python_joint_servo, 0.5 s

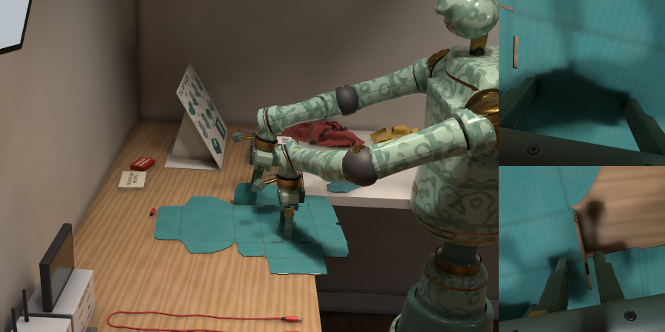R joints 67 20 -70 67 85 -97 68, 584 -139 67, 18 1 -98, 10 -100 1, 27. L joints 71 5 -92 64 98 -92 94, 490 9 15, 0 0 -100, 9 -100 0, 100. Torso joints 400. Base. Camera 566 1710 874, 2 -93 -37, -100 -4 4
right.servo_j([1.167, 0.343, -1.217, 1.177, 1.486, -1.697, 1.185])
right.gripper.move(0.027)
left.servo_j([1.243, 0.084, -1.598, 1.111, 1.712, -1.608, 1.642])
left.gripper.move(0.100)
torso.move(0.400)
base.move(0.000, 0.000, 0.000)

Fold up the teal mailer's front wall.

right.servo_j([1.068, 0.648, -1.258, 1.818, 1.481, -1.764, 1.030])
right.gripper.move(0.045)
left.servo_j([1.228, 0.064, -1.606, 1.069, 1.701, -1.602, 1.620])
left.gripper.move(0.101)
torso.move(0.399)
